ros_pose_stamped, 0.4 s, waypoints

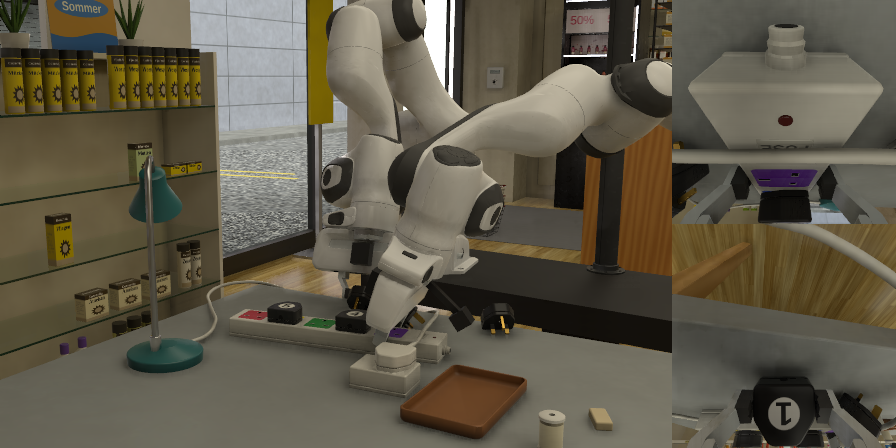R 604 -187 31, 35 9 -93, -26 97 0, 49. L 756 -43 33, 8 -33 -94, 97 25 0, 55. Camera 1699 544 402, -80 -58 -18, -59 81 0
right_pose: {position: {x: 0.6041, y: -0.1873, z: 0.0309}, orientation: {x: -0.127, y: 0.975, z: 0.025, w: 0.182}}
right_gripper: {position: 0.0491}
left_pose: {position: {x: 0.7559, y: -0.0430, z: 0.0326}, orientation: {x: 0.605, y: 0.777, z: -0.107, w: 0.136}}
left_gripper: {position: 0.0549}

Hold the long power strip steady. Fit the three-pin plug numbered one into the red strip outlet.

right_pose: {position: {x: 0.6310, y: -0.1958, z: 0.1034}, orientation: {x: -0.329, y: 0.924, z: -0.019, w: 0.192}}
right_gripper: {position: 0.0391}
left_pose: {position: {x: 0.7559, y: -0.0426, z: 0.0326}, orientation: {x: 0.605, y: 0.777, z: -0.107, w: 0.137}}
left_gripper: {position: 0.0446}
